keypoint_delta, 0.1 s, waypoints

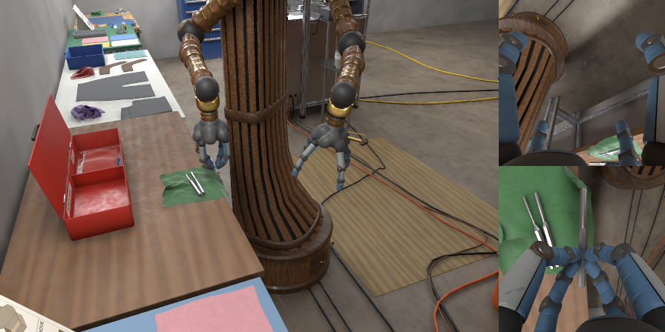R -149 669 1154, 1 100 0, 88 -1 -48, 10, tips 0 -14 176, 16 4 177, 3 15 176, -14 -3 176. L 236 686 1135, -17 98 5, 41 12 -90, 195, tips 0 109 179, 110 0 179, 0 -110 179, -110 0 179. Base. Camera 1599, -2 51 86, 100 3 0

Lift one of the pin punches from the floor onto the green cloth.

R460511488507501493492501507t500506496i487496492m497489494r510503494 L500500499500500501500499501t500500500i500500500m500500500r500500500 B500500500
